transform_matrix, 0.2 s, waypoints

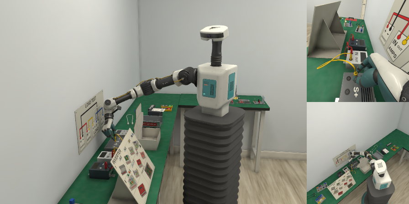R 313 -569 121, -9 48 -87, 98 17 0, 1, tips 14 36 125, 16 58 126, 7 45 63, -10 43 56, -21 42 51. Base. Camera 1565 697 920, -77 -57 -30, -59 80 -1
matrix: -0.151 0.985 -0.087 0.313 0.861 0.174 0.478 -0.569 0.486 -0.003 -0.874 0.121; gripper: 0.001; thumb: 0.014 0.036 0.125; index: 0.016 0.058 0.126; middle: 0.007 0.045 0.063; ring: -0.010 0.043 0.056; little: -0.021 0.042 0.051
base: 0.000 0.000 0.000

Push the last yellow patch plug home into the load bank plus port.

matrix: -0.150 0.985 -0.088 0.313 0.856 0.174 0.488 -0.568 0.495 -0.002 -0.869 0.121; gripper: 0.000; thumb: 0.015 0.045 0.122; index: 0.017 0.049 0.123; ring: -0.010 0.043 0.057
